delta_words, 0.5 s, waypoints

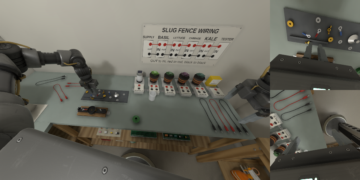R 436 346 202, 0 100 0, -18 0 -98, 110. L -325 541 458, 0 100 -1, 99 0 -13, 20. Base. Camera 617, 0 75 66, 100 0 0

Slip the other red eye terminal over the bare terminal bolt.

R right 0 tipaway 0 L right 6 down 24 away 22 tipaway 1 cw 18 B500500500
